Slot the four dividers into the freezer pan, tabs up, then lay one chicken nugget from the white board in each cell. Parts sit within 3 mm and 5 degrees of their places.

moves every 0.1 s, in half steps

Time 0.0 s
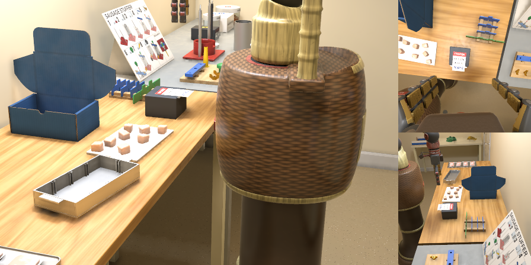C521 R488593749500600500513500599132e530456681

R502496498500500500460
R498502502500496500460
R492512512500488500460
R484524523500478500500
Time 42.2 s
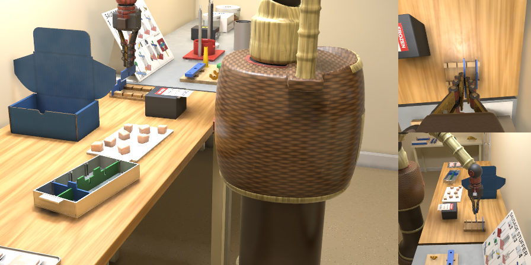C521 R439638787500600501405499532003e493510719

R522452400500488498500
R524474390498482498500
R526490385498478498500
R526494385498478498500
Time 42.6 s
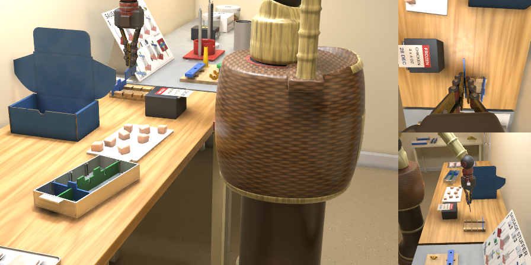C521 R443633765500600501402500520003e496494708

R526494385498478498500
R526494385498476500500
R526494385498476500500
R523494384498478500500
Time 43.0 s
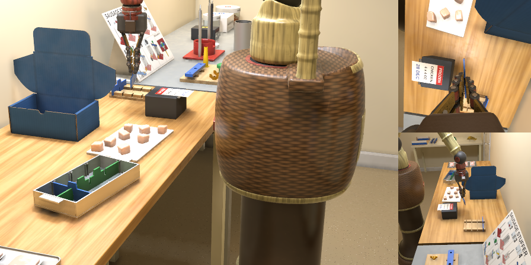C521 R448633742500600501400500503003e498484696

R521494384498478498500
R517494385498478498500
R515494383498476500500
R513494384500478500500
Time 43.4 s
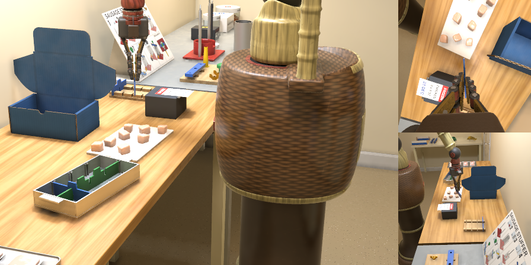C521 R451632718500600501401500487003e499477683

R511494384500478500500
R507492385498478500500
R505494383498478498500
R502494382498478498500
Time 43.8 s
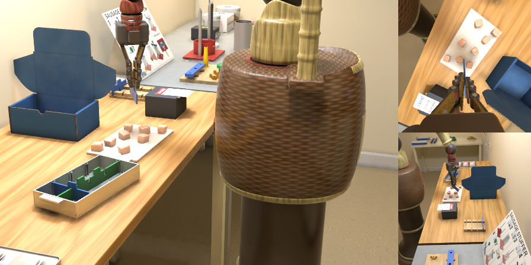C521 R452631694500600502404501472003e500472671

R500494382498476500500
R497494383496476501500
R495494385496478501500
R491494386498478500500
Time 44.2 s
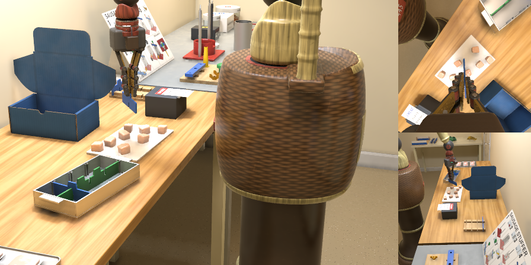C521 R451631670500600501410501456003e499469658

R489494386498478500500
R485494385498478500500
R483492385496478501500
R479492386496478501500
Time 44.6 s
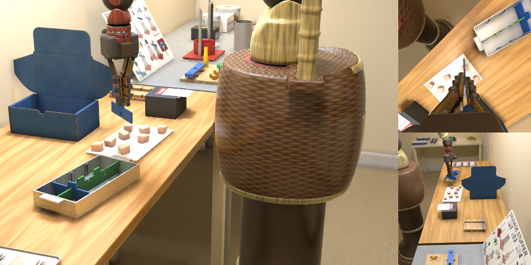C521 R448630646500600501418501443003e498468645

R477494388498476500500
R475494389498476500500
R475494387498478500500
R473492387496478501500
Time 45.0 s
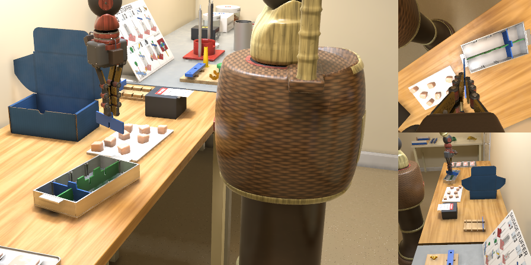C521 R443630623500600502429501430003e496470633

R475494389496478501500
R473494389496478501500
R474504391498478500500
R474520395498478498500
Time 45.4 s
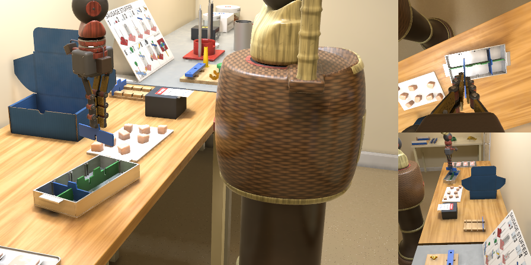C521 R438630601500600502441501419003e494473621

R480546412498478500500
R485566442498480500500
R493566473496486501500
R499548492
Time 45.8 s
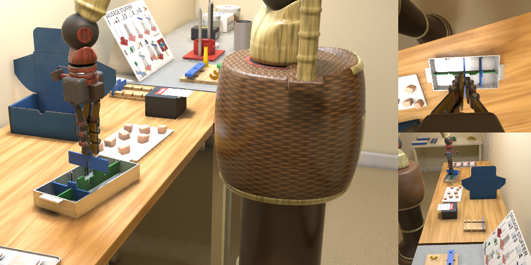C521 R435643589501600501451501413003e486483611

R500524502498498502500
hold
R500500500
R500498500
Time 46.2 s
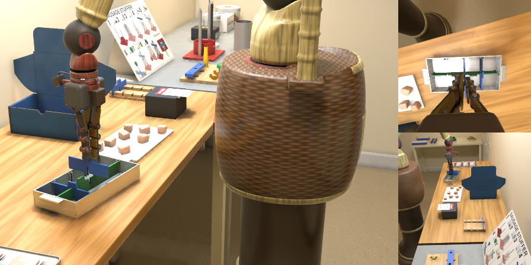C521 R435645590500600501452500412003e485485611

hold
hold
hold
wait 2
R503496506
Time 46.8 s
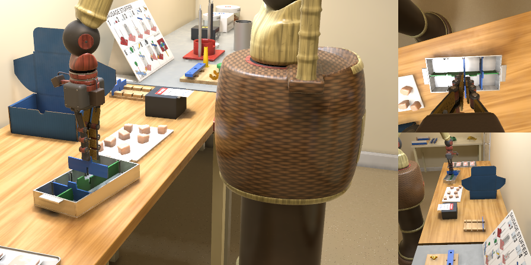C521 R434645590500600501452500412003e484485611

hold
R503496506
hold
hold
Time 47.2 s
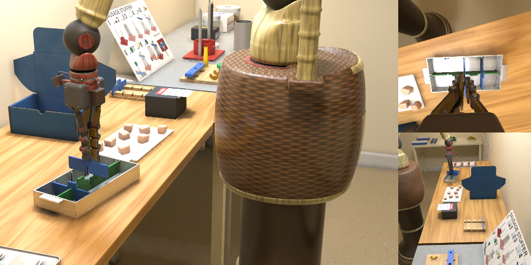C521 R435645590500600501452500413003e484485611

R504500501
R504504501
hold
R502500502
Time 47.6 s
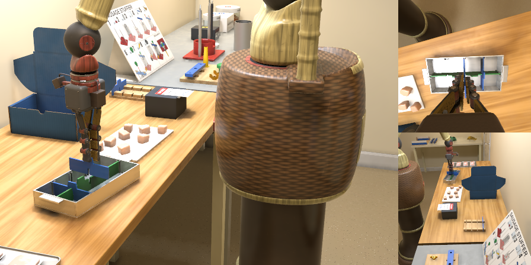C521 R435646590500600501452501412003e484486611

hold
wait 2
R502506502
R502516502
R502526502
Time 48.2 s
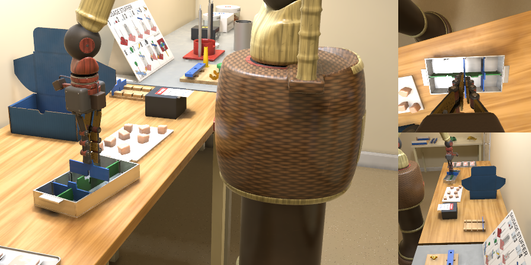C521 R435648590500600501452501412003e483487610

R502530502
R502534502
R502532502
R502522502
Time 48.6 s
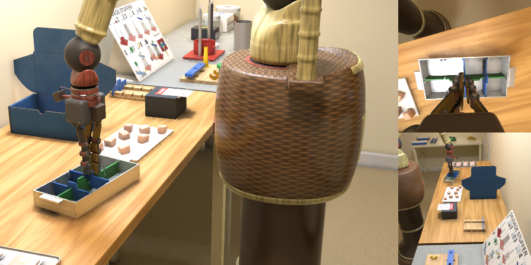C521 R435656590500600501452501412003e480493609

hold
hold
hold
hold
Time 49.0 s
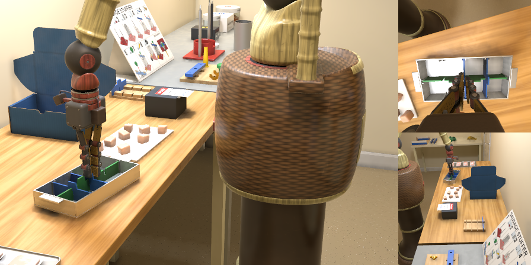C521 R435657590500600501452500413003e479493609

R502498502500500500510
R502498502500500500503
R502492502
R502480502
R506456513500504500500
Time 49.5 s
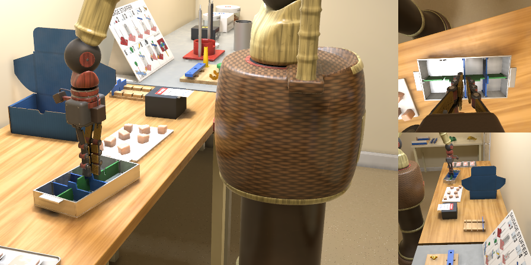C521 R435655590500600501451501413008e480493609

R514432534500512500500
R522432563500518500500
R531452590500520500500
R536476607500520500500
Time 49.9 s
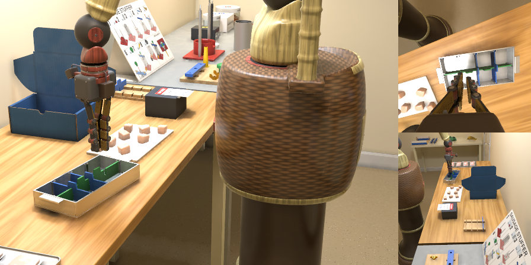C521 R440644604500600500441500419008e486482617

R535488612500522500500
R537494611500522500500
R539496611502522500500
R539494611502520500500
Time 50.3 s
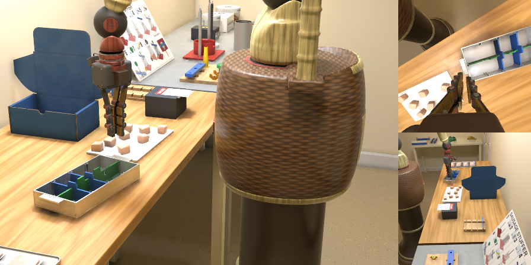C521 R447643627499600500429499429008e489477631

R537494613502520500500
R535494613502520500500
R533494614502522500500
R529494615502522500500
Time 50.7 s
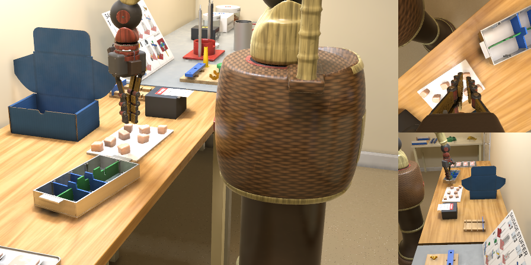C521 R454642649500600499420499441008e492475645

R525494615502520500500
R522494616502520500500
R518494619502522500500
R514496619502522500500
